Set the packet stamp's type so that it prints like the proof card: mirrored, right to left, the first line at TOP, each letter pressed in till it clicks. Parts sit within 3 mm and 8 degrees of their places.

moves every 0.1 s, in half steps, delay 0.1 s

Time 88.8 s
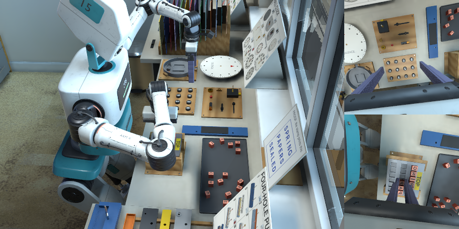C538 R478778552500600500599500489018e482720478 L512755645500600500488500401128e461693700

hold
hold
R500496500
R500482500
R502466498500498500503
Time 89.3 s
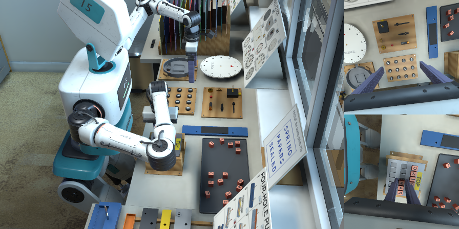C538 R478778552500600500599500490025e483720478 L512755645500600500488500401128e461693700

R512468490500496500500
R527480477500494500500
R551490455500488500500e474498454
R573496436500484500500e465500447
R585500426500482500500
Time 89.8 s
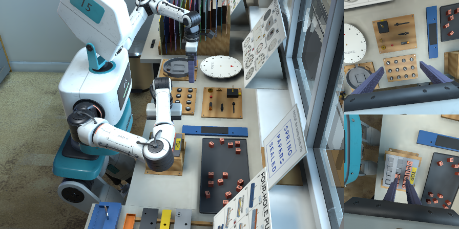C538 R484771547500600500600500495028e479717473 L512755645500600500488500401128e461693700

R589502425500480500500
R590504423500480500500
R590508421498482498500
R590516421498482498500
R590526423498482498500
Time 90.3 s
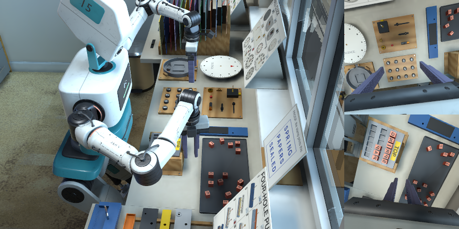C538 R508772526500600501599500513028e471719462 L512755645500600500488500401128e461693700

R590536423498480498500
R587540425498480498500
R580540432498482498500
R570538442498484498500
R550530461498488498500
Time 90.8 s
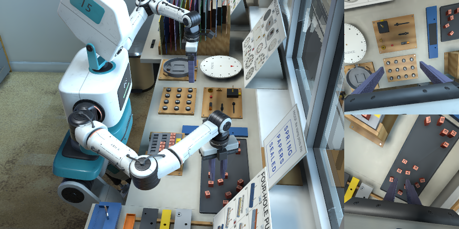C538 R531781505499600501595500530028e471723461 L512755645500600500488500401128e461693700

R531520477498492498500
R516520491
R504524499500498500500
R500518502
hold
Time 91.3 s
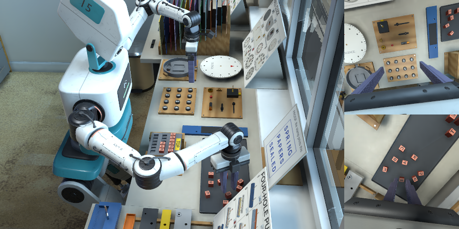C538 R539788498500600500593500536028e473725464 L512755645500600500488500401128e461693700

hold
R500500500
R500502500
R502510500
R502518500
